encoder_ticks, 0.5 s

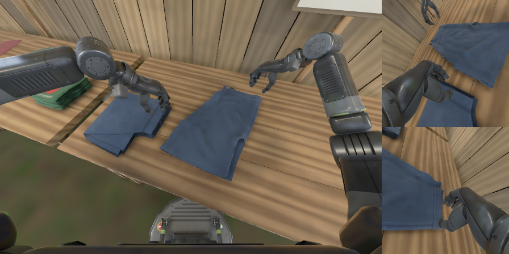R joints 69 42 -31 78 72 -84 -22, 615 -303 893, 0 0 -100, 76 65 0, 44, tips 15 17 124, 21 76 126, 4 76 126, -12 77 121, -27 78 109. L joints 111 51 -96 113 98 -57 2, 464 124 913, -4 6 -100, -50 86 7, 31, tips 15 -24 124, 21 -70 125, 4 -70 125, -12 -71 122, -27 -72 109. Torso joints 192. Base. Head 0 47. Camera 146 -1 1264, 56 0 -83, 0 -100 0
2831,2531,1691,2931,2866,1088,1798,44,15,17,124,21,76,126,4,76,126,-12,77,121,-27,78,109,3311,2633,955,3336,3160,1397,2068,31,15,-24,124,21,-70,125,4,-70,125,-12,-71,122,-27,-72,109,192,0,0,2048,2047,2584

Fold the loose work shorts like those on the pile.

2832,2530,1691,2930,2866,1088,1799,44,15,17,124,21,76,126,4,76,126,-12,77,122,-27,79,109,3311,2633,955,3335,3161,1397,2066,31,15,-23,124,21,-69,125,4,-69,125,-12,-71,122,-27,-73,109,192,2,11,1996,2048,2583
